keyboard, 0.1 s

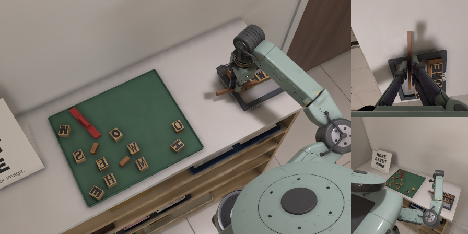R 203 1151 706, -1 100 0, -30 0 95, 7. Base. Camera 1226, -1 89 45, 100 1 0

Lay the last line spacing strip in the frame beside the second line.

> d22 f2 w4 e1 x7
